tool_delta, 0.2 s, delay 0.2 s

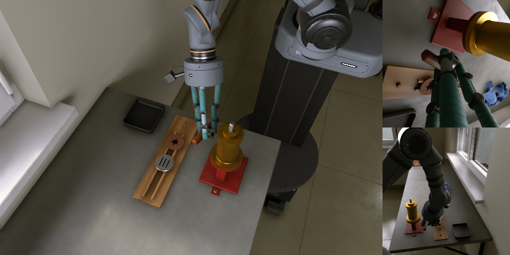R 47 745 532, 7 86 -50, 74 -38 -55, 29. Base. Camera 826, 0 81 59, 100 -1 0

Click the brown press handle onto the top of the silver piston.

R492516434473476417491 B500500500
